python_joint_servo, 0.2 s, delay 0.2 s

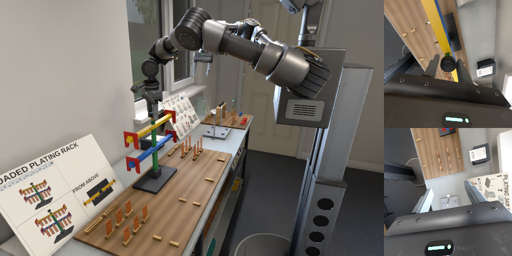R joints 130 44 -126 86 -67 44 50, 561 -339 477, 4 38 -92, 100 -8 1, 76. L joints 114 4 -135 67 -58 38 -153, 645 155 345, 0 0 -100, 80 -60 0, 41. Torso joints 851. Base. Camera 195 1021 654, 28 -89 -36, -95 -30 1
right.servo_j([2.277, 0.770, -2.192, 1.503, -1.177, 0.771, 0.872])
right.gripper.move(0.076)
left.servo_j([1.993, 0.077, -2.355, 1.171, -1.015, 0.666, -2.673])
left.gripper.move(0.041)
torso.move(0.851)
base.move(0.000, 0.000, 0.000)

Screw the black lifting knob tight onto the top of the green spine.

right.servo_j([2.276, 0.769, -2.192, 1.501, -1.177, 0.772, 0.872])
left.servo_j([1.968, 0.089, -2.292, 1.143, -1.093, 0.634, -2.418])
